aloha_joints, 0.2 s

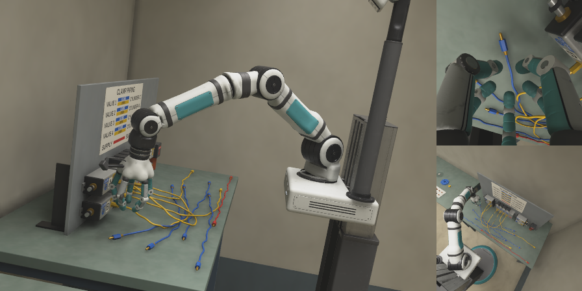R joints -35 48 69 -8 60 144, 634 366 111, 11 -7 -99, -27 -96 4, 40, tips 0 -28 146, 26 -9 147, 17 23 147, -17 23 146, -27 -9 147. Torso joints 702. Base. Camera 285 1620 565, 9 -98 -19, -98 -12 15
[-0.610, 0.842, 1.209, -0.138, 1.047, 2.522, 0.26, 0.000, -0.028, 0.146, 0.026, -0.009, 0.147, 0.017, 0.023, 0.147, -0.017, 0.023, 0.146, -0.027, -0.009, 0.147, 0.702, 0.000, 0.000, 0.000]

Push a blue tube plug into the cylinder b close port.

[-0.565, 0.927, 1.124, 0.007, 1.040, 2.680, 0.26, 0.000, -0.028, 0.146, 0.026, -0.009, 0.147, 0.017, 0.023, 0.147, -0.016, 0.023, 0.146, -0.028, -0.009, 0.147, 0.702, 0.000, 0.000, 0.000]
